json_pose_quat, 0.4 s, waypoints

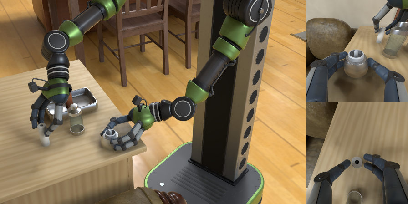R 681 -147 62, 53 -5 -85, -10 -100 0, 31, tips 0 -24 145, 12 24 147, -12 24 147. L 558 -1 20, 94 -24 -23, -27 -96 -7, 47, tips 0 32 145, 12 -30 146, -12 -35 145. Base. Camera 1147 661 751, -63 -53 -57, -64 77 -1
{"right": {"position": [0.681, -0.147, 0.062], "rotation": [0.011, 0.960, -0.047, 0.275], "gripper": 0.031, "thumb": [0.000, -0.024, 0.145], "index": [0.012, 0.024, 0.147], "middle": [-0.012, 0.024, 0.147]}, "left": {"position": [0.558, -0.001, 0.020], "rotation": [0.057, 0.774, -0.127, 0.618], "gripper": 0.047, "thumb": [0.000, 0.032, 0.145], "index": [0.012, -0.030, 0.146], "middle": [-0.012, -0.035, 0.145]}, "base": [0.000, 0.000, 0.000]}

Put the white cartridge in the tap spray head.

{"right": {"position": [0.683, -0.148, 0.059], "gripper": 0.016, "thumb": [0.000, -0.016, 0.146], "index": [0.012, 0.016, 0.147], "middle": [-0.012, 0.016, 0.147]}, "left": {"rotation": [0.057, 0.774, -0.126, 0.618], "gripper": 0.032, "thumb": [0.000, -0.001, 0.134], "index": [0.012, -0.002, 0.137], "middle": [-0.012, -0.006, 0.137]}}
